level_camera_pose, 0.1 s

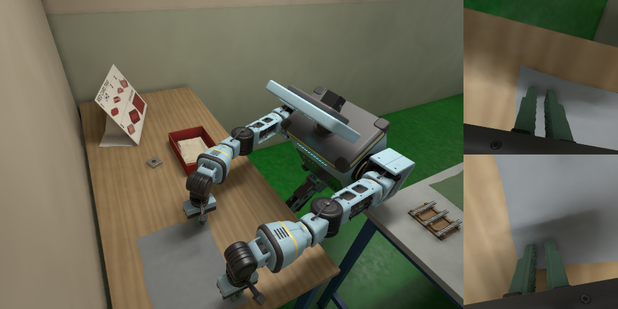R -67 871 649, 0 100 -1, -89 -1 -45, 13. L 66 871 381, 1 100 0, -89 1 -46, 11. Base. Camera 1688, 4 63 77, 100 -6 0
R483718412500600499411499455013 L517718345501600500411501454011 B500500500

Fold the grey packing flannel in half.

R484718412 L517718346501600500411501454011
